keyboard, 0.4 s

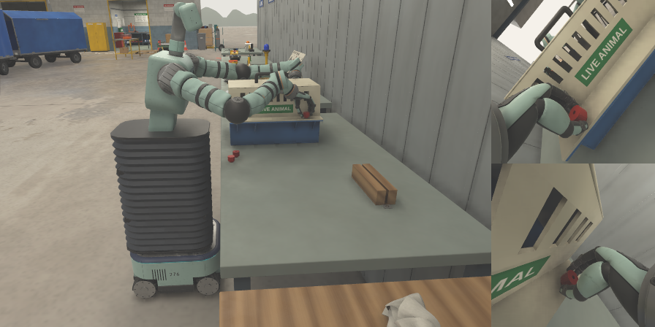R 252 360 1481, 22 97 9, 91 -24 35, 24, tips 12 21 104, 18 58 106, 3 59 106. L 238 361 1816, -2 97 -24, 11 24 97, 24, tips 14 -20 104, 18 -58 106, 3 -55 105. Base. Camera 507, -1 37 93, 100 2 0

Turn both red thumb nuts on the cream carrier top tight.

R> a1 f1 s1 k1 q29 j1 z9 thumb 0 -4 0 index 0 4 0 middle 0 5 0 L> a1 q29 z9 thumb 0 3 0 index 0 -5 0 middle 0 -5 0
